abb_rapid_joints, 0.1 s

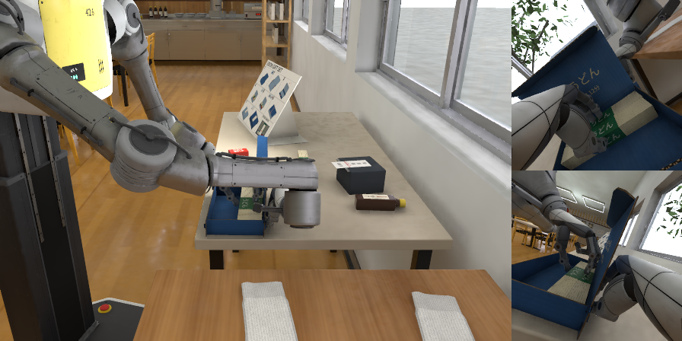R joints 55 14 -58 50 124 -72 -76, 566 73 24, -40 35 -85, -14 89 43, 5, tips 16 35 134, 17 65 136, 7 47 81, -11 44 71. L joints 6 21 -57 116 -35 -86 75, 488 117 46, 28 7 -96, -92 -25 -29, 37, tips 14 -24 134, 26 -77 136, 7 -77 135, -11 -44 70. Torso joints 785. Base. Camera 810 -899 573, -25 89 -39, 96 28 0
T_ROB_R: MoveAbsJ [55.5,14.3,-58.0,49.6,123.7,-71.7,-75.8], vmax, fine, tool0;
T_ROB_R: g_MoveTo 4.7;
T_ROB_R: Set_thumb [16.0,35.3,134.2];
T_ROB_R: Set_index [16.7,65.3,135.6];
T_ROB_R: Set_middle [6.8,47.2,80.6];
T_ROB_R: Set_ring [-10.8,44.0,71.1];
T_ROB_L: MoveAbsJ [6.4,21.4,-56.7,115.5,-35.5,-86.2,74.7], vmax, fine, tool0;
T_ROB_L: g_MoveTo 37.0;
T_ROB_L: Set_thumb [14.2,-23.9,133.9];
T_ROB_L: Set_index [25.9,-77.3,135.5];
T_ROB_L: Set_middle [7.2,-76.9,134.8];
T_ROB_L: Set_ring [-10.8,-43.7,70.2];
Set_torso [784.9];
Set_base [0.0,0.0,0.0];

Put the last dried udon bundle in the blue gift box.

T_ROB_R: g_MoveTo 4.3;
T_ROB_R: Set_thumb [16.1,35.9,134.3];
T_ROB_R: Set_index [16.8,65.5,135.7];
T_ROB_R: Set_middle [6.7,47.0,80.1];
T_ROB_R: Set_ring [-10.8,44.0,71.2];
T_ROB_L: MoveAbsJ [7.0,20.8,-56.1,117.9,-35.0,-88.5,72.5], vmax, fine, tool0;
T_ROB_L: g_MoveTo 36.9;
T_ROB_L: Set_thumb [14.2,-23.3,133.9];
T_ROB_L: Set_index [25.8,-76.8,135.5];
T_ROB_L: Set_ring [-10.8,-43.7,70.8];
